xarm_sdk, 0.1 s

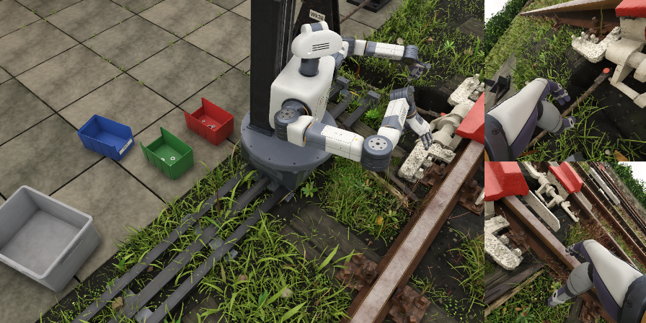R 515 79 374, 0 0 -100, 100 0 0, 96, tips 15 -12 123, 21 106 124, 4 106 125, -13 107 122, -28 104 102. L 420 709 210, 0 0 -100, -38 -92 0, 34, tips 15 -23 124, 24 -71 125, 6 -71 125, -10 -40 66, -21 -39 59. Base. Camera 423 -1213 1560, -31 55 -77, 88 48 -1
right.set_servo_cartesian([515.0, 79.3, 373.7, -179.9, 0.0, 90.0])
right.set_gripper_position(850)
right.move_thumb(14.9, -12.0, 123.1)
right.move_index(21.1, 105.6, 124.2)
right.move_middle(3.9, 106.3, 125.3)
right.move_ring(-12.6, 106.7, 121.6)
right.move_little(-28.1, 104.4, 102.2)
left.set_servo_cartesian([419.8, 709.2, 209.6, -179.9, -0.2, -22.5])
left.set_gripper_position(300)
left.move_thumb(15.0, -22.5, 124.0)
left.move_index(23.6, -71.5, 125.0)
left.move_middle(6.0, -71.3, 124.9)
left.move_ring(-10.0, -39.9, 65.7)
left.move_little(-21.1, -38.7, 59.2)
base.move(0.0, 0.0, 0.0)

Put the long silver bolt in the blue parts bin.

right.set_servo_cartesian([514.7, 79.3, 374.1, -180.0, 0.0, 90.0])
left.set_servo_cartesian([419.8, 709.1, 209.7, -179.9, -0.2, -22.5])
left.set_gripper_position(304)
left.move_thumb(15.1, -21.8, 124.0)
left.move_index(23.6, -71.7, 125.0)
left.move_middle(6.0, -71.5, 124.9)
left.move_ring(-10.1, -40.2, 66.2)
left.move_little(-20.8, -38.6, 59.2)
base.move(-3.6, -12.6, 6.4)
